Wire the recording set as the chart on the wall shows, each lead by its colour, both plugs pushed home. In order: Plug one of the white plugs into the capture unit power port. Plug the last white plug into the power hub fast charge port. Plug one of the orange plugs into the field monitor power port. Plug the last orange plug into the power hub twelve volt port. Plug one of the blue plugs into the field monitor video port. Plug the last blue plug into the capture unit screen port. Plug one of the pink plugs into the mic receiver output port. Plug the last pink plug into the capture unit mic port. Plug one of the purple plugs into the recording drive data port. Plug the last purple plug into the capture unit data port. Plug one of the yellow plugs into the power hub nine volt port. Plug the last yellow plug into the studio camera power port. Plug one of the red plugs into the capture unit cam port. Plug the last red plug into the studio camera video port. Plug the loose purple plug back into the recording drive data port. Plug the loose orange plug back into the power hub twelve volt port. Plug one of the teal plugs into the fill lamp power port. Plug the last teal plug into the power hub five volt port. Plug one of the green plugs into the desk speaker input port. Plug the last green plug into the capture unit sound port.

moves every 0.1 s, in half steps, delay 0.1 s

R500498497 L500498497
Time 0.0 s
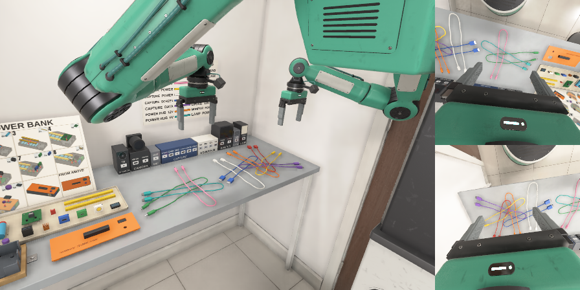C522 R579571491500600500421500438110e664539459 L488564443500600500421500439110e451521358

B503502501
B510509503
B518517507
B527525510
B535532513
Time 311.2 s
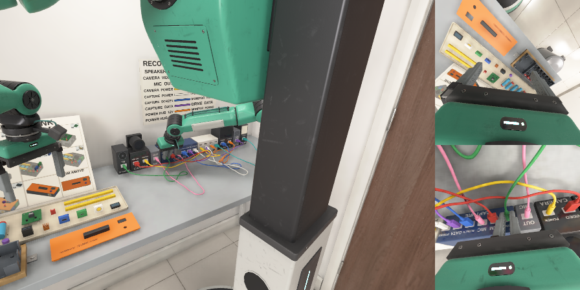C522 R445626509471587539420500441010e552556484 L397587378500600500463500407110e389510288

R506496498501500502500
R511478488
R516458481
R522442468
R534438453500502500540e535494507
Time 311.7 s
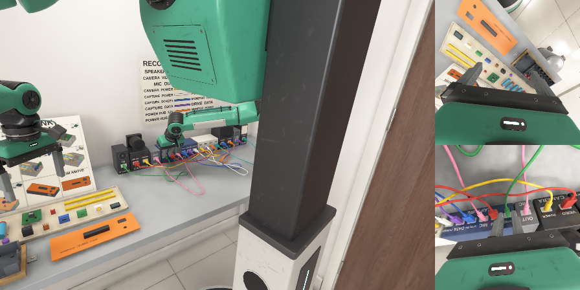C522 R447622507470586540420500441018e555556484 L396587378500600500463500407110e389509288

R545446438500502500540
R552454429500502500527
R554462422
R554464422e540504485
R551468427e532502486
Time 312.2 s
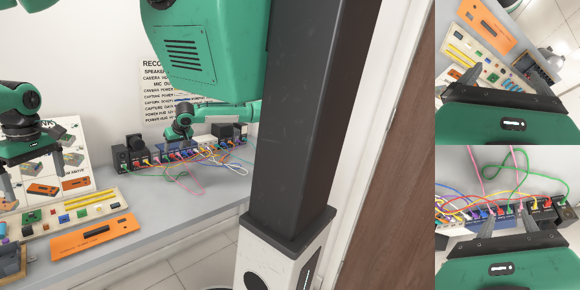C522 R459608490470586541419499442060e567556483 L397587378500600500463500407110e389509287

R543472440e525502484
R534478450499502498500e518504484
R527484464
R516492481
hold
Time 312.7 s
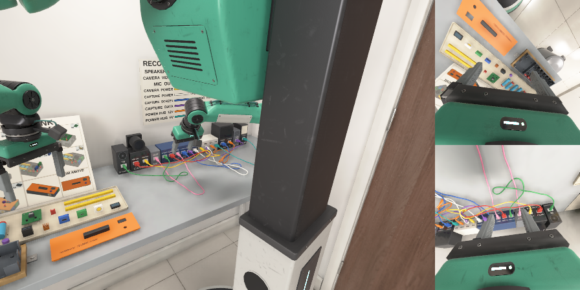C522 R469601475471587541418500442060e575556479 L397587378500600500463500407110e389510288

hold
hold
hold
hold
hold
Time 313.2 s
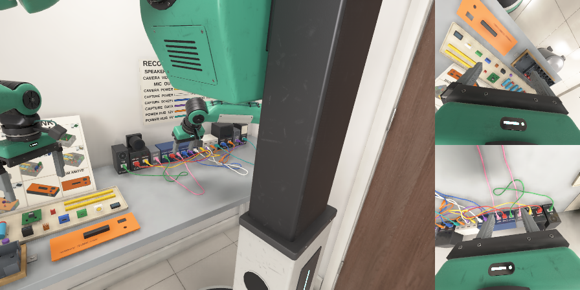C522 R470601474471587540418500442060e575556479 L396587378500600500463500407110e389510288

hold
hold
hold
hold
hold
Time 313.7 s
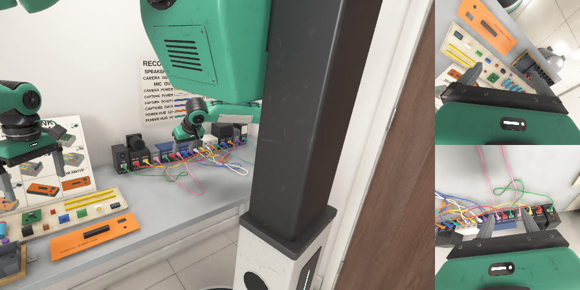C522 R470601474471587540418500442060e575556479 L397587378500600500463500407110e389510288

done
